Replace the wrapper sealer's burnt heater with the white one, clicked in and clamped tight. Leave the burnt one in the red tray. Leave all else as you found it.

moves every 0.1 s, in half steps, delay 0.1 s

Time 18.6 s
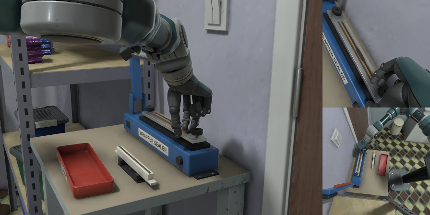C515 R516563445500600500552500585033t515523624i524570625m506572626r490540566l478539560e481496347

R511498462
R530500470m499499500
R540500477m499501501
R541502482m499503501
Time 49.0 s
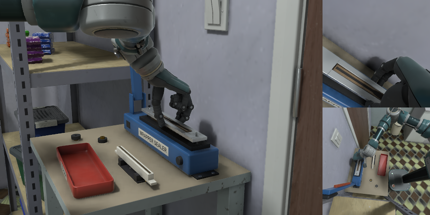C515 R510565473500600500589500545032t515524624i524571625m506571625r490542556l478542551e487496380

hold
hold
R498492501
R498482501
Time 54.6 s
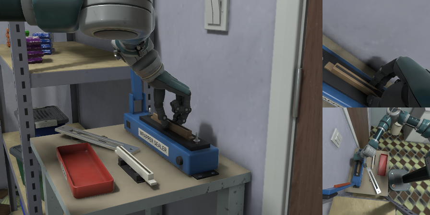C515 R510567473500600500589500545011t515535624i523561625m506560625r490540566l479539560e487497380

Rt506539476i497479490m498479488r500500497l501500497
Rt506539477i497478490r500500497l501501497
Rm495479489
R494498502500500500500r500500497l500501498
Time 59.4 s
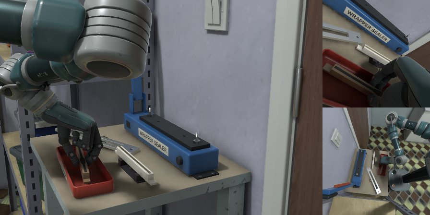C515 R460580442508600496597493525008t515536624i523559625m506560625r490543556l478542551e486510381

hold
hold
R496500501t500508498i500497499m500495498
Rt499500500i500499500m500499500
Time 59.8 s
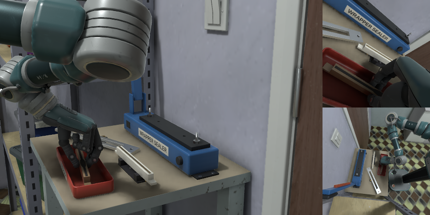C515 R460581442508600496597493525008t515536624i523559625m506560625r490543556l478542551e486510381

Rt500499500i500501500m500501500
R498502501t500499500i500502500m500502500
Rt500499500i500503500m500502500
Rt500498500i500503500m500503500
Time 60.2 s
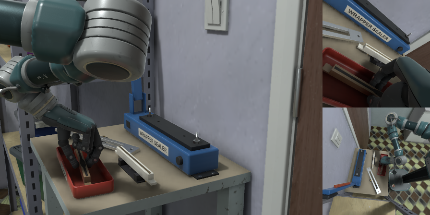C515 R460581442508600496597493525013t515533625i524561625m506562626r490543556l478542551e486510381

Rt500495500i500504500m500504500r500498504l501498502
Rr500499503l500499503
R497494500r500498507l501498505
R497480500i500501500l500499504
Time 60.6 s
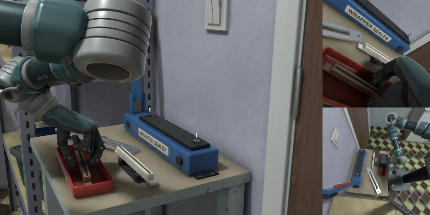C515 R460581442508600496597493525021t515529625i524565625m506566626r490542560l478540554e486510381

R500462500500498500500t500497500i500503500m500502499r499500504e505462496
R514448502501494502500r500500502l500500502
R534442502501488504500m500502500r500500502
R562456503502484506500l500500502
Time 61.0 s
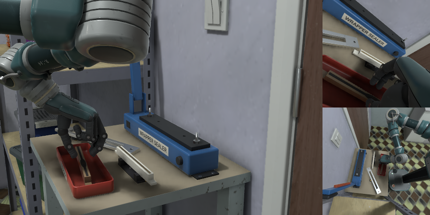C515 R464571442507600496596495529026t515526624i524567625m506567625r490541564l478540558e487501376

R582474506503482508500r500500502
R588490507503484508500r500499501
R580498507504486505500l501500501
R565506506502488503500
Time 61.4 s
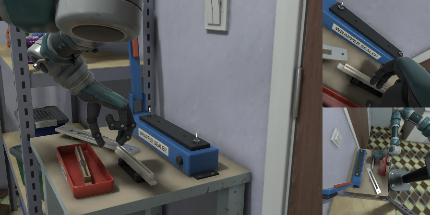C515 R481568443502600499592499539027t515526624i524567625m506568626r490540566l478540559e485495360

R551514504502490503500
R530520503501492502500
R513522500
R500514500500498500500
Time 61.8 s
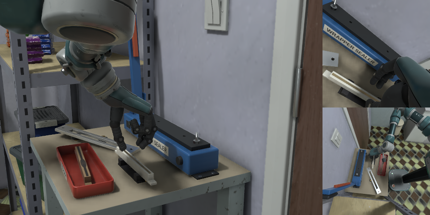C515 R488572444500600499589500545027t515526624i524567625m506568626r490540566l479540559e484496356

hold
hold
R498518501502500499500
R498534501t500503500i500498500m500497500
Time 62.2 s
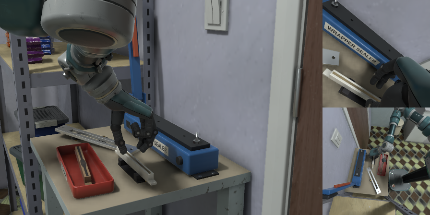C515 R489574444500600500589500545027t515526624i524567625m506568626r490540566l479540559e484497356

R497538500t500506500i500492500m500491500
R497528500i500490500m500494500
R497516500t500505500i500495500m500494500
Rt500505500i500496500m500496500
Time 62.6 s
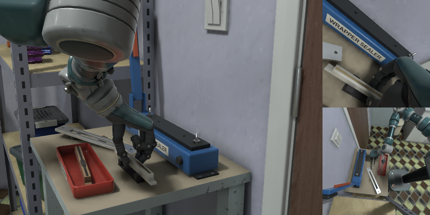C515 R489580444500600500589500545013t515532625i524559625m506561626r490540566l479540559e484501357

Rt500503500i500499500m500499500
Rt501506498i499496499m500497498l500500499
Rt501512496i499494498m499495497r500500497l500500497
Rt502516494i498491497m499492496
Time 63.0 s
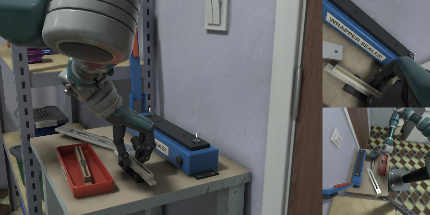C515 R489580444500600500589500545010t515534624i524559625m506559625r490540565l479540558e484501357

Rr500500497
Rt502515495i498490497m500491497r500500497l501501498
Rr500500497l501501498
Rm500492497r500500497l501501498
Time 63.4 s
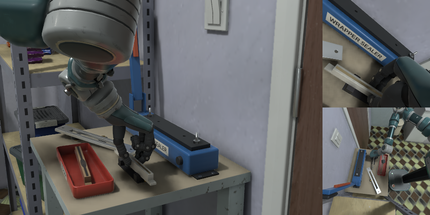C515 R489580444500600500589500545008t515535624i523558626m506558625r490540562l479540556e484501357

R498496501r500500497l500500498
R498480501e500482497
R500462503r500501498l500500498
R504442512
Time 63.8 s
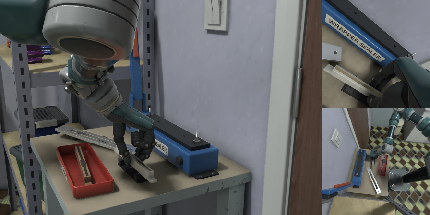C515 R489577444500600500589500545008t515535624i523558626m507558625r491540558l479541553e484498357

R514432525
R529434546r499501499l500501499
R542444563
R552458576
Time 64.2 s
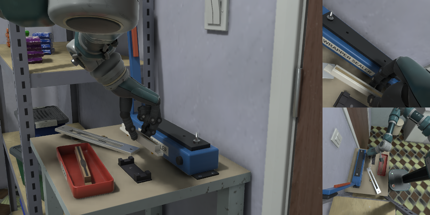C515 R495564452500600500589500545008t515535624i523558626m507558625r490541557l479541552e485492362

R553468580r500501499l500500499
R550476577
R546486568
R536500555
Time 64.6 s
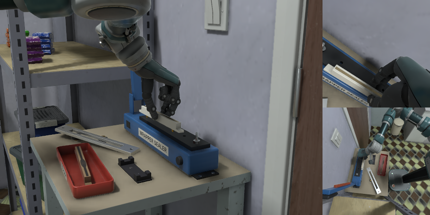C515 R506559468500600500589500545008t515535624i523558626m507558625r490542556l478541551e487490375

R528514541e501504542
R515522524
R504524509
R496516501
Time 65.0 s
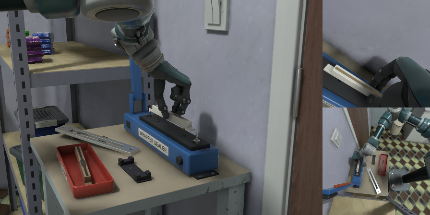C515 R510563473500600500589500545008t515535624i523558626m507558625r490542556l478541551e487491381

R496506498
hold
hold
hold
R497502500502502496500
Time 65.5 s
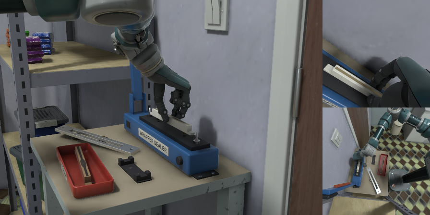C515 R510564473500600500589500545008t515535624i523558626m507558625r490542556l478541551e487492381

R497506500504502492500
R497510500
R498510501
R498510501
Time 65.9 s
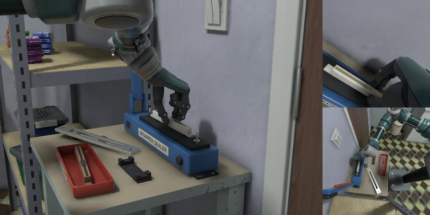C515 R510566473504600502590496544008t515535624i523558626m507558625r490542556l478541551e487493381

R497510500
R497506500
hold
hold
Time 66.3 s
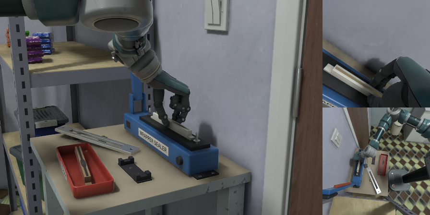C515 R510567473504600502590495544008t515535624i523557626m507558625r490542556l478541551e487494381

R496508501t502525490i498486494m499488494r500501500
R496514501t504535483i496481491m499484491
R497518500t504535482i496481491m499483491
R497524500t505536482i497480491
R496528498
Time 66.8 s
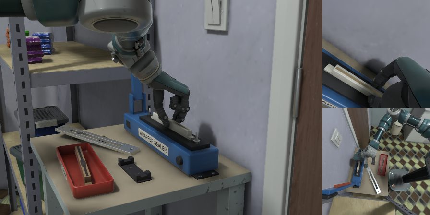C515 R510567473504600503590495544007t514535624i521556625m510557624r490543556l478541551e487494382

R496532498t506537481m495483491
R496538498
R499542498
hold
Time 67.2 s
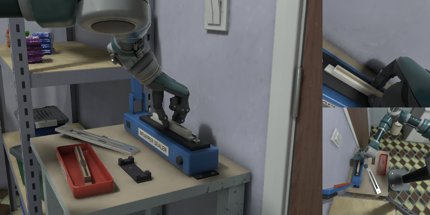C515 R510568473505600503590494544007t513535624i521556625m506557624r490543556l478541551e487495382

hold
R499528496
R499516496
R499504496
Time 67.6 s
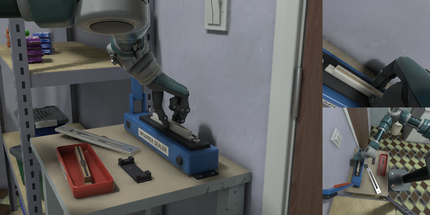C515 R510568474505600503589495544007t512535623i520556625m506557624r490543556l478541551e487495382

R498492497
R498492497
R498492497
hold
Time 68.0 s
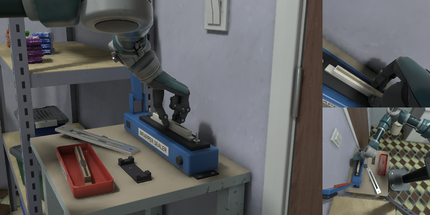C515 R510567473503600502589496545007t513535624i521557625m506557625r490543556l478541551e487494381

hold
R499494498t503520493i500490496m500491496
R499496498t500499500i500499500m500499500
Ri500501500m500501500
Rt500499500i499501500m499501500
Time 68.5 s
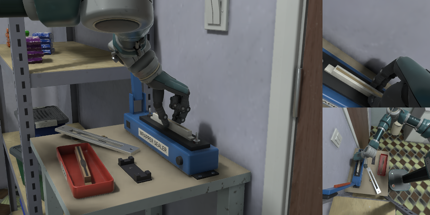C515 R510567473504600502589496544011t513533624i521558626m506559626r490543556l478541551e487494381

Rt500499499i499502499m500502499
Rt500498499i499502499m500502499
Rt500495500i501506500m500506500r500499502l500500502
Rt501496500i502505500m500505500r500497504l500499503
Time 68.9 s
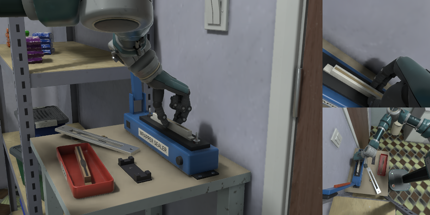C515 R510567473504600502590496544014t513531623i520560625m506561625r490543556l478541551e487494381

R496488501t501494501i503507500m500507500r500498506l501498506
R496468501t501491501i502510500m501510500r500499504
R479456506500496500500t501487500i502514500m501514500l500500503
R448460517501488502500t501489500r500500502l500500502
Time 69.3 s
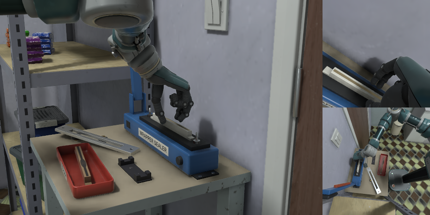C515 R510563473504600502590496544033t514523624i523570625m506571625r490540562l479539557e487493381

R416476528501480504500m500506500r500500502l500500502
R400494533501474504500r500500502
R394508535501472504500r500500502
R389514536501472504500r500500502l500500501
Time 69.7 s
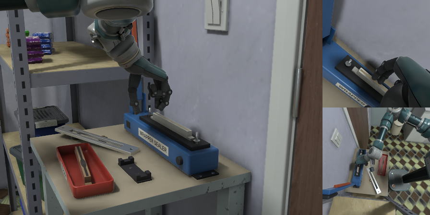C515 R493559479501600503582498557050t515514624i524579625m506579625r490540564l478540559e487490383

R390516537501470504500e497506542
R389518536501470504500e495506546
R395522534502472503500
R401528532502474503500
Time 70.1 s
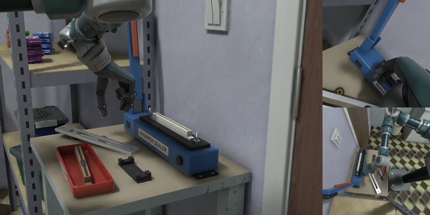C515 R469564487497600504567499574050t515514624i524579625m506579625r490540566l478539560e486492394

R418532527501476504500
R436540521501480504500
R458542514501484502500
R478540507501490502500
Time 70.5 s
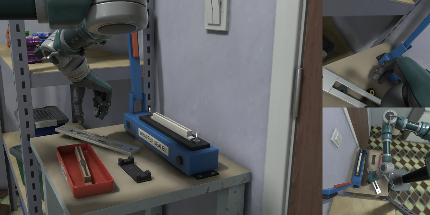C515 R456570491495600504556500583050t515514624i524579625m506579625r490540566l478539560e485496400

R491528502
hold
hold
hold
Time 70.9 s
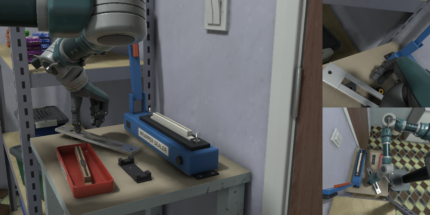C515 R454575492494600504554500584050t515514624i524579625m506579625r490540566l478539560e484500401

R498516501499500498500
R498534501t500503500i500498500m500497500
R497538500t500505500i500495500m500495500
R497526500t500505500
R497514500t500504500i500496500m500495500
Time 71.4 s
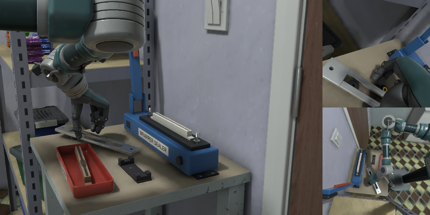C515 R454580492495600503554500584046t515516624i524577625m506577625r490540566l478539560e484504402

Rt500504500i500496500m500496500
hold
Rt500501500i499500500m500499500
Rt501509498i499497499m500496498r500500498l501500499
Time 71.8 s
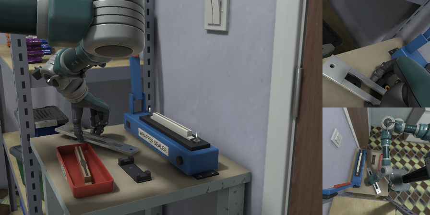C515 R454582492495600503554500584037t515520624i524572625m506572625r490540566l478539560e484505402

Rt501519495i499492498m500491497r500500497l501500497
Rt502522494i499490498m500489496
Rr500500497
Rt501521495i499488498m499488497r500500497l500500498
Rl500500498
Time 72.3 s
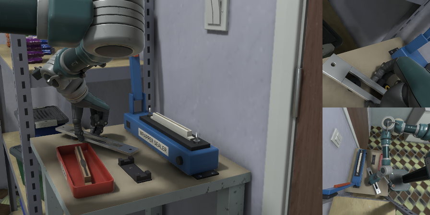C515 R454582492495600503554500584033t516523624i523571625m507571625r490540562l479540557e484505402

Rr500500497l501501498
Rt501522494l501501498
Ri499490498r500501497l500501498
R497492500
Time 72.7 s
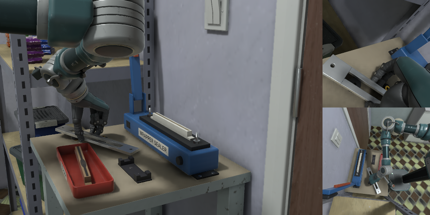C515 R454582492495600503554500584032t515523624i523570625m506570625r490540560l479540554e484505402

R497476500499500498500r499501498l500500498
R497460502498500494500
R497448502496500491500
R496454501493500490500t502522494r500501499l500501499
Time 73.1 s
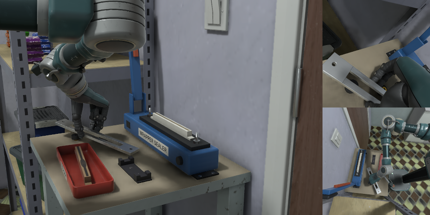C515 R455578492496600503554500584033t515523624i523570625m506571625r490541557l479541552e484502402

R496472501
hold
hold
hold
